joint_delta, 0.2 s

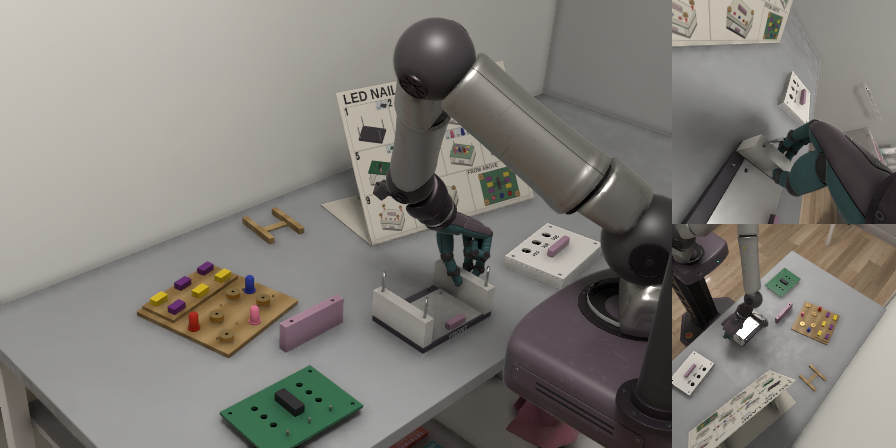R joints -30 56 -40 108 -6 40 93, 422 -120 58, -26 1 -97, -4 -100 0, 15, tips 15 33 124, 24 62 125, 6 63 125, -10 43 56, -22 42 51. Torso joints 702. Base. Camera -357 961 891, 62 -61 -49, -69 -73 3

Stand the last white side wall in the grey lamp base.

R500499501499501501500502t500498500i500502500m500502500r500499500l500500500 B500500500
